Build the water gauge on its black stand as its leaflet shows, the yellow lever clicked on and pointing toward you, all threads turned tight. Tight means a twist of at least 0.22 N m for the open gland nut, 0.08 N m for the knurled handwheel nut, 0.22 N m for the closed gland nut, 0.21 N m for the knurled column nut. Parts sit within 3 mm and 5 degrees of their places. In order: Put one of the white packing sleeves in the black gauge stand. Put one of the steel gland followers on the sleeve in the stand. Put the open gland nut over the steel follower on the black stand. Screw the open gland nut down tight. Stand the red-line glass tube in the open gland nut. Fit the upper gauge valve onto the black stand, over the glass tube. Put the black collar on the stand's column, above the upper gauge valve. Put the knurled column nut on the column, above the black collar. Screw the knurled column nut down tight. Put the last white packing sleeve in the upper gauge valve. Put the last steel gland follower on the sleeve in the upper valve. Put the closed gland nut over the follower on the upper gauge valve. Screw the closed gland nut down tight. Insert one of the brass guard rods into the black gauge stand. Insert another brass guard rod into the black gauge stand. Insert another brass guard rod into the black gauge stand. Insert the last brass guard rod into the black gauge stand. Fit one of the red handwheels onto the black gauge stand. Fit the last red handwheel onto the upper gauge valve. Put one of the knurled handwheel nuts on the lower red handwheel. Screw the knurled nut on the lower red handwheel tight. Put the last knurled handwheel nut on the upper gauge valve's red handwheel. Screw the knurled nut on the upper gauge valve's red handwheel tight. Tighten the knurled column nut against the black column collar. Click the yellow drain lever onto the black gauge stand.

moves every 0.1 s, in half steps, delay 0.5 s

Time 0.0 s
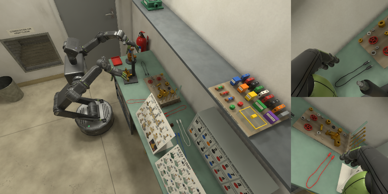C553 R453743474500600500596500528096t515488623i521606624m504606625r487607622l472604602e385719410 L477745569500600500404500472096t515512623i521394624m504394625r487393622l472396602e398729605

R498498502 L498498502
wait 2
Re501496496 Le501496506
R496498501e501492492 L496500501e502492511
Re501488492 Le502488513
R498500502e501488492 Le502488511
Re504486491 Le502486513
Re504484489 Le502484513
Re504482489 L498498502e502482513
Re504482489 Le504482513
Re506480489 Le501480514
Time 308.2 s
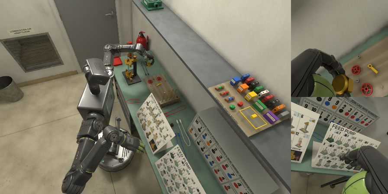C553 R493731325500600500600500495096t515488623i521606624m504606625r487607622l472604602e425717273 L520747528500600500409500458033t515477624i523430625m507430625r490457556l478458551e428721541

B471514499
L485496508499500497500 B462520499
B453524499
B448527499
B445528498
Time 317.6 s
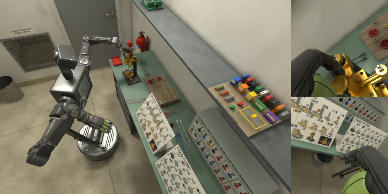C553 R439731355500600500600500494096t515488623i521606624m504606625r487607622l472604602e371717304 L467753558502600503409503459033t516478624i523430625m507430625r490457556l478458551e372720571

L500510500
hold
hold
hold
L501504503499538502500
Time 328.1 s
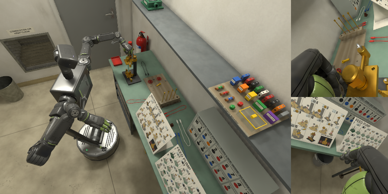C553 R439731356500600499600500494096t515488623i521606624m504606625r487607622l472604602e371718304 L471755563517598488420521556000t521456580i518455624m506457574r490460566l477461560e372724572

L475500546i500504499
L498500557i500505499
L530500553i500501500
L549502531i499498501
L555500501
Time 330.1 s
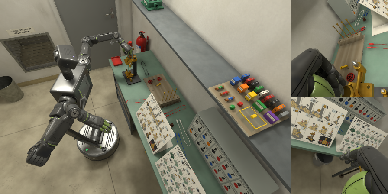C553 R439731356500600499600500494096t515488623i521606624m504606625r487607622l472604602e370717304 L466748557517598488420521557000t521456580i517451625m506457574r490460566l477461560e368724571

hold
L501498498
Li500499500
Lt500500508i499491503m500500505
Lt498508529i500472505m499495523
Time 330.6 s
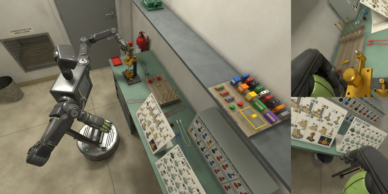C553 R439731356500600499600500494096t515488623i521606624m504606625r487607622l472604602e370717304 L460746566517598488420521557000t521456580i517452624m506457574r490460566l477461560e365724570

Lt496533543i501456503m499478542l501500500
Lt495551534i504458499m500445544
Lt496547516i505470496m501447529
Lt498530501i504481496l501500500
Lt499513498i504489497m501481500
hold
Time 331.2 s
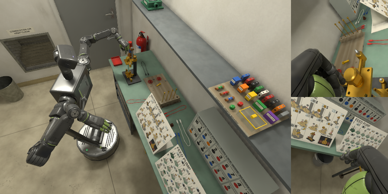C553 R439731356500600500600500494096t515488623i521606624m504606625r487607622l472604602e371717304 L460746566517598488420521557000t520458598i516435628m505456588r490460566l477461560e366724570

hold
L502498496500490500500t500490501i500505501m500507500
L503500495502480501500t500488501i500512501m500512500
L502500492503472504500t500485501i500513501m500512500
L504500491502466505500t500488500i500511500m500512500
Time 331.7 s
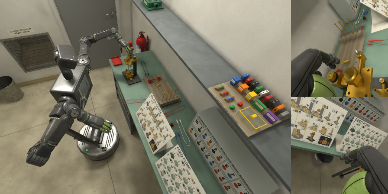C553 R439731355500600500600500494096t515488623i521606624m504606625r487607622l472604602e371717304 L460746566517598488420521557096t515512623i523395624m506397626r490460566l479461560e366724570

L505500489502464505500t500487500i500511500m500512500
L507498490503462504500t500494500i500511500m500512500
L506498492503462504500t500494500i500504500m500505500
L506500492502462505500i500504500m500503500
L507500490502462505500t500495500i500501500r500500499e498488499
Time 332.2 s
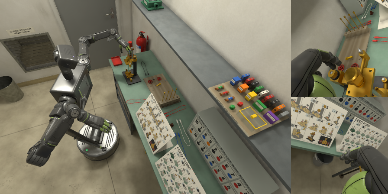C553 R439731356500600499600500494096t515488623i521606624m504606625r487607622l472604602e370717304 L461746565517598492412519543077t515499624i523407626m506406625r490460566l479461560e362722569

L507500490500462504500t500499500i500503500e506492501
L506500492500462504500t500495500i500503500m500504500l500500499e508492502
L506502492500462504500t500501500i500501500m500501500l501500500
L506500492500462504500
L506500492499462506500
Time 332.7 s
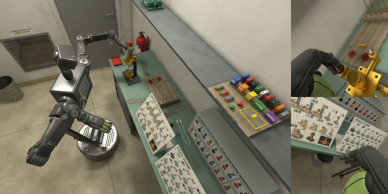C553 R439731355500600499600500494096t515488623i521606624m504606625r487607622l472604602e371717304 L463746563514599499401514510055t515488624i523417626m506418625r490460566l479461560e359718568

L508500493497462505500m500499500
L509500491498462504500
L507500490498462504500
L506500492497462505500
L506502492497464505500
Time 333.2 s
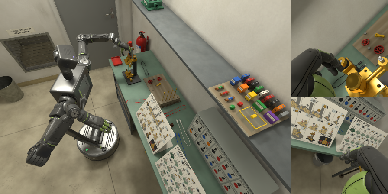C553 R439731355500600500600500494096t515488623i521606624m504606625r487607622l472604602e371717304 L464747561509600503404510474052t515487624i523420626m506420625r490460566l479461559e364716569

L506502492498464504500
L506500492498462504500
L505498494498464504500
L503500495498472504500
L503500495496480503500
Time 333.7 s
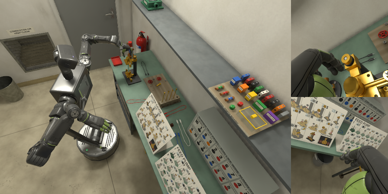C553 R439731355500600500600500494096t515488623i521606624m504606625r487607622l472604602e371717304 L466747559504600502419504442053t515487624i523419626m506419625r490460566l479461559e375718571

L501500498499490502500
hold
L498498499
hold
hold
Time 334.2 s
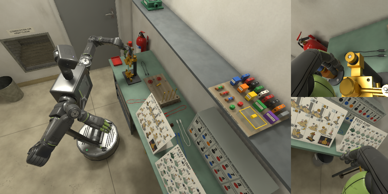C553 R439731355500600500600500494096t515488623i521606624m504606625r487607622l472604602e371717304 L467748557500600500441501420053t515487624i523419626m506419625r490460566l479461559e388722572

L498506499
L497516501
L496526503500498500500
L496532504
L496526503
L497518501
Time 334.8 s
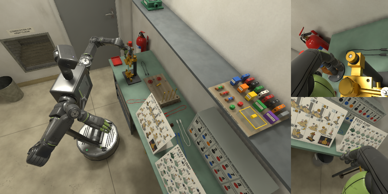C553 R439731355500600500600500494096t515488623i521606624m504606625r487607622l472604602e371717304 L467748557500600500443500418053t515487624i523419626m506419625r490460566l479461559e388723572

hold
hold
hold
Lt500495500i500505500m500505500
hold
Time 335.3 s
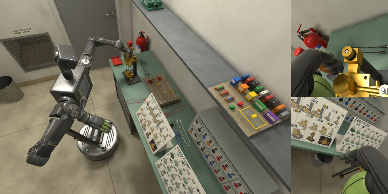C553 R439731355500600500600500494096t515488623i521606624m504606625r487607622l472604602e371717304 L467755558500600500443500418053t515487624i523419626m506419625r490460566l479461559e385721572

Lt500495500i500505500m500505500
Lt500496500i500505500m500505500
Lt500496500i500506500m500505500
Lt500496500i500506500m500505500
Lt500496500i500506500m500505500
Lt500496500i500501500m500501500
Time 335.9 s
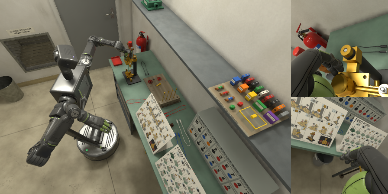C553 R439731355500600500600500494096t515488623i521606624m504606625r487607622l472604602e371717304 L467756558500600500443500418045t515483624i523424626m506423625r490460566l479461559e385721572

Lt501489498i500507498m500505498l500500499
Lt502476493i499512496m500511496r500500497l500500498
Lt503466488i498518494m499516493l500500497
Lt503468489m499516494r500500497
Lt503467489i498519495m499517494r500500497l501499497
hold
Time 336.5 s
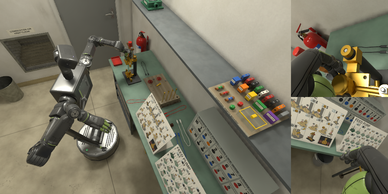C553 R439731355500600500600500494096t515488623i521606624m504606625r487607622l472604602e371717304 L467756558500600500443500418033t515478624i524430625m506429625r490460565l479461559e385721572

L498498499r500500497l501499498
Lt503467488m500516494r500499497l500500498
hold
L499500497500520500500r500499497l500500498
L500500500498554499500
L498500499497578501500e428476496
L498500499498586499500t504466488r500499499l500499499
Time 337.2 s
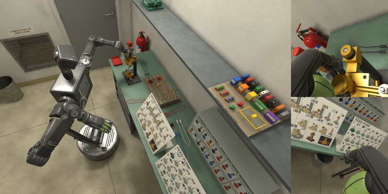C553 R439731355500600500600500494096t515488623i521606624m504606625r487607622l472604602e371717304 L467756558500600500443500418032t515477624i524431625m506430625r490460560l479460554e385721572

L500500500498588499500
L500500500500586500500
L500500500500586500500t504467488r500498499l500499499
L500500500498586499500
L500500500497586501500
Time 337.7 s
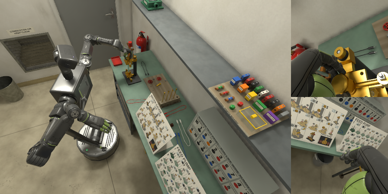C553 R439731355500600500600500494096t515488623i521606624m504606625r487607622l472604602e371718304 L467756558499600500414499448032t515477624i524431626m507430625r490459557l479460552e372717571

L500500500500588500500
L501500498500588500500
L501500498500586500500
L500500500500586500500
L501500498500588500500
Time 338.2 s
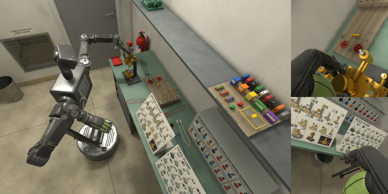C553 R439731355500600500600500494096t515488623i521606624m504606625r487607622l472604602e371718304 L467756558500600500404500526032t516477624i524431626m507430625r490457556l478458551e371718571

L501498498499568502500
L501498498499532502500
hold
hold
Lt500474492i498514496m499511496
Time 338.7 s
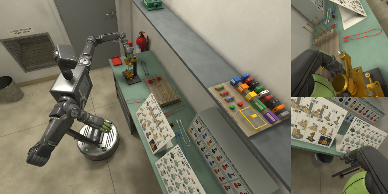C553 R439731355500600500600500494096t515488623i521606624m504606625r487607622l472604602e371718304 L467756558500600500453500588032t517477624i524431626m507431625r490457556l478458551e389724572

Lt500491498i499505499m500504499
Lt500501500i500499500m500499500
Lt500503500i500497500m500497500
Lt500504500i500495500m500495500
Lt499510500i500488500m500488500r500502504l501502504
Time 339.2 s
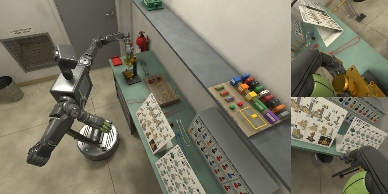C553 R439731355500600500600500494096t515488623i521606624m504606625r487607622l472604602e371718304 L467756558500600500474500597032t518478624i524431626m507431625r490457556l478458551e393725571

Lt498509500i500491500m500491500r500501504l500501503
Lt498505500r500502507l501502506
L498498499t498500500i499499500r500500504
Lr500500504l500500502
L498498499501496498500r500500502l500500502
L498498499501472498500r500500502
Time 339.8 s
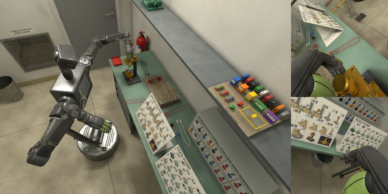C553 R439731355500600500600500494096t515488623i521606624m504606625r487607622l472604602e371718304 L467756558500600500474500597049t517486624i524422626m507422625r490458558l478459552e393725571

L498498499502444501500
L497498501502432501500r500501501l500500502
L496498498500430500500r500501501e435486501
L496498498501430498500
L498498499501430498500l501500500
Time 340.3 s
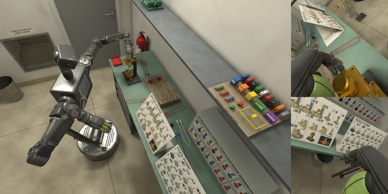C553 R439731355500600500600500494096t515488623i521606624m504606625r487607622l472604602e371718304 L467756558500600500470500595054t515488624i524419626m507419625r490459564l478460557e390724572

L500498500500428500500
L501498498500428500500
L501496498501430498500e471488495
L501498498500430500500
L500498500500430500500
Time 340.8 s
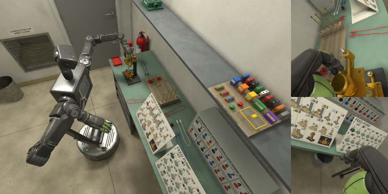C553 R439731355500600500600500494096t515488623i521606624m504606625r487607622l472604602e370717304 L467757558500600501419499559054t515488624i523419626m507419625r490460565l478461560e374719571

L500498500500428500500
L501498498500428500500
L501498498500428500500
L501498498501430498500
L501498498503434499500
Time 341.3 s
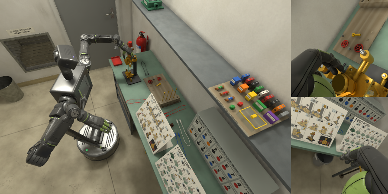C553 R439731355500600500600500494096t515488623i521606624m504606625r487607622l472604602e370717304 L467756558499600500400499496054t515488624i523419626m507419625r490460565l479461559e368715570

L500498500502460501500
L500500500499486502500
hold
L498498499500500500500
hold
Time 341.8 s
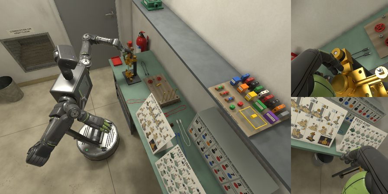C553 R439731355500600499600500494096t515488623i521606624m504606625r487607622l472604602e370717304 L467756558500600500424500435054t515488624i523419626m507419625r490460565l479461559e378718572

L499498497t500495500i500505500m500505500
hold
Lt500495500i500505500
Lt500496500i500506500m500505501
Lt500496500i500506500
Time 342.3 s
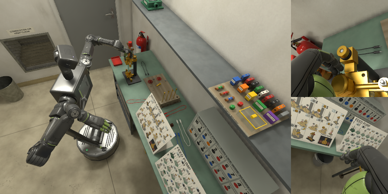C553 R439731355500600500600500494096t515488623i521606624m504606625r487607622l472604602e370717304 L467756558500600500432500426054t515488624i523419626m507419625r490460565l479461559e380719572

Lt500496500i500507500m500505500
Lt500496500i500507500m500506500
Lt500495500i500502500m500506500
Lt500495499i500505499m499503499
Lt501481496i499511497m499508497r500500498l500500498
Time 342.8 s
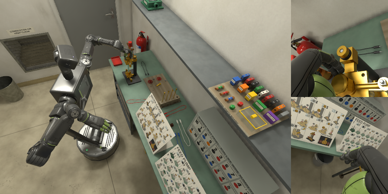C553 R439731355500600500600500494096t515488623i521606624m504606625r487607622l472604602e370717304 L467756558500600500432500427041t515482625i523426626m507425626r490460565l479461559e380719572

Lt503469490i498517495m499514494r500500497
Lt503466488i498519494m499516493l500500497
Lt503465488i498520494m499517493r500500497
Lr500500497l501499498
Li497520494l501499498
Lr500500497l500499498
hold
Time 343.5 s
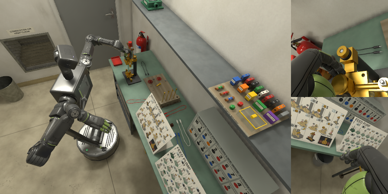C553 R439731355500600500600500494096t515488623i521606624m504606625r487607622l472604602e370717304 L467756558500600500432500427032t515478624i524431626m506430625r490460563l479460558e380719572

L498498499500506500500r499499497l500500498
L498498499500538500500
L498498499500568500500l500499498e443480494
L497498501498550499500
Lr500499499l500499498
hold
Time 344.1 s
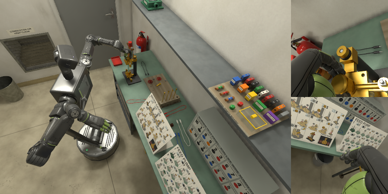C553 R439731355500600500600500494096t515488623i521606624m504606625r487607622l472604602e370717304 L467756558500600500432500427032t515478624i523431626m506431625r491460559l479459554e380719572

hold
L500500500500538500500r500498499
L498500499500572500500
L499498502501554498500
L499498502
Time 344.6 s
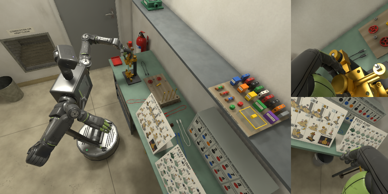C553 R439731355500600500600500494096t515488623i521606624m504606625r487607622l472604602e370717304 L467756558500600499411500454032t515478624i523431626m506431625r490459557l478458551e372716571

L499498502500504500500
hold
hold
L500500500500536500500
L500500500500570500500
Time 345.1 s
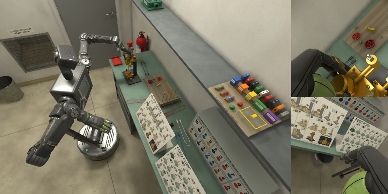C553 R439731355500600500600500494096t515488623i521606624m504606625r487607622l472604602e370717304 L467756558500600500401500487032t516478625i523431626m506431625r490457556l478458551e368715570

L500498500498554499500
L500498500498522499500
hold
Lt501465487m500516494
L500498500500504500500
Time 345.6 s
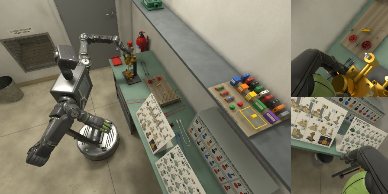C553 R439731355500600500600500494096t515488623i521606624m504606625r487607622l472604602e370717304 L467756558500600500400500505032t516478625i523431626m506431625r490457556l478458551e368716570

L500500500500536500500
L500500500500568500500
L502498501500554500500
L502498501500522500500
hold
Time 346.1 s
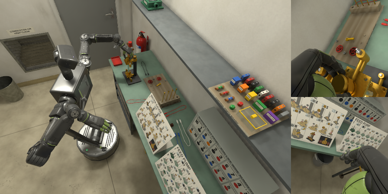C553 R439731355500600500600500494096t515488623i521606624m504606625r487607622l472604602e370717304 L467756558500600500402500522032t516478624i523431626m506431625r490457556l478458551e369716570

hold
L502498501500538500500
L502498501500572500500
L502498501498554499500
L502498501500520500500
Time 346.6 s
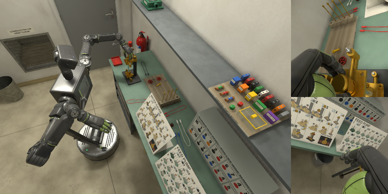C553 R439731355500600500600500494096t515488623i521606624m504606625r487607622l472604602e370717304 L467756558500600500416500554032t516478624i524431626m506431625r490457556l478458551e374719571

hold
Lt499466487i498521493
L502498501500506500500
L502498501500538500500
L502498501500568500500
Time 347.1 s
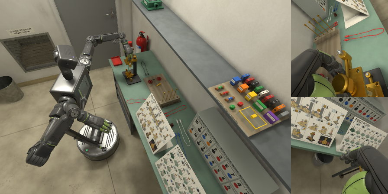C553 R439731355500600500600500494096t515488623i521606624m504606625r487607622l472604602e370717304 L467756558500600500439500579032t516477624i524431626m506431625r490457556l478458551e382722572

L503498499500552500500
hold
L500498500500504500500
L500498500
Lt498474492i498516496m500511496
